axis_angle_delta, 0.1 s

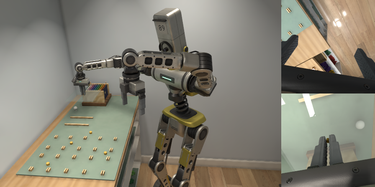R 380 -626 182, 0 0 -100, 71 -70 0, 6. L 500 197 430, 0 0 -100, 0 100 0, 110. Base. Camera 969 873 860, -55 -73 -41, -79 62 -4

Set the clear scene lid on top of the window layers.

right position: -3.9 -3.2 1.5; rotation: -0.29 0.58 -0.76 0.1; gripper: 0.0
left position: 0.0 0.0 0.0
base: 0.0 0.0 0.0
